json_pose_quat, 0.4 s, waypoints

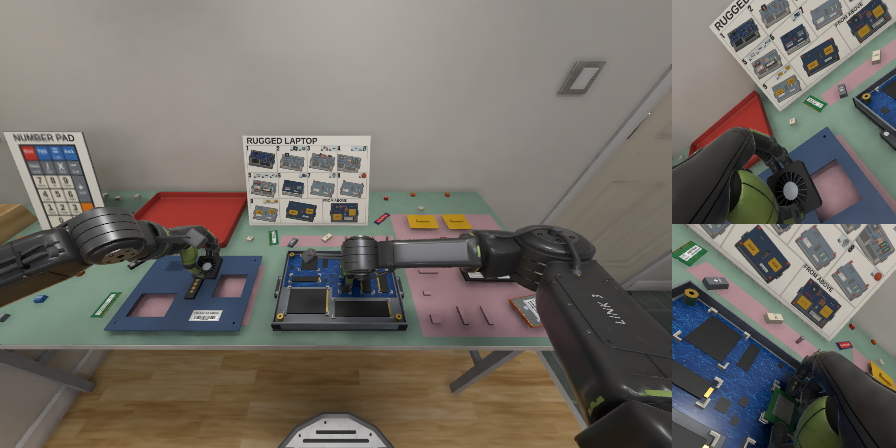R 480 -33 800, -1 -1 -100, 100 -2 -1, 20, tips 17 23 106, 17 70 107, 6 45 64, -10 42 58, -22 41 52. L 429 303 905, 0 0 -100, -100 0 0, 40, tips 16 -21 125, 25 -75 125, 6 -76 125, -10 -43 56, -22 -42 51. Base. Head 0 42. Camera 104 2 1322, 74 0 -67, 0 -100 0
{"right": {"position": [0.480, -0.033, 0.800], "rotation": [0.002, -0.716, -0.698, 0.006], "gripper": 0.020, "thumb": [0.017, 0.023, 0.106], "index": [0.017, 0.070, 0.107], "middle": [0.006, 0.045, 0.064], "ring": [-0.010, 0.042, 0.058], "little": [-0.022, 0.041, 0.052]}, "left": {"position": [0.429, 0.303, 0.905], "rotation": [0.001, 0.708, -0.706, -0.002], "gripper": 0.040, "thumb": [0.016, -0.021, 0.125], "index": [0.025, -0.075, 0.125], "middle": [0.006, -0.076, 0.125], "ring": [-0.010, -0.043, 0.056], "little": [-0.022, -0.042, 0.051]}, "base": [0.000, 0.000, 0.000], "head": [0.000, 0.734]}

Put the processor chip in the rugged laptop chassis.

{"right": {"position": [0.479, -0.033, 0.800], "rotation": [0.000, -0.716, -0.698, 0.006], "gripper": 0.026, "thumb": [0.015, 0.018, 0.107], "index": [0.017, 0.075, 0.107], "ring": [-0.010, 0.042, 0.057]}, "left": {"position": [0.430, 0.303, 0.905], "gripper": 0.025, "thumb": [0.021, -0.066, 0.105], "index": [0.022, -0.053, 0.120], "middle": [0.006, -0.057, 0.118], "little": [-0.021, -0.042, 0.051]}}
